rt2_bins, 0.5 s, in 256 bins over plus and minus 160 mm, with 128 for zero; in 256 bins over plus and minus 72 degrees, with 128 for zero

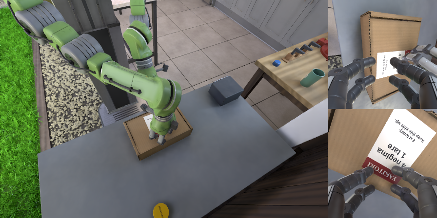R 574 71 890, 1 1 -100, -50 87 0, 30, tips 18 -22 146, 18 24 147, -18 22 147, -18 -22 147. L 445 94 931, 48 -3 -87, 87 -1 49, 24, tips 19 20 147, 18 -20 146, -18 -20 147, -18 20 147. Base. Camera 779 -48 1449, -46 27 -85, 47 88 2

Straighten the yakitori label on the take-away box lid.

0 100 128 140 128 128 128 198 128 129 128 128 128 128 128 128 128 128 131 127 151 200 174 129 132 131 207 128 128 128 128 128 128 128 128 128 128 128 128 128 128 128
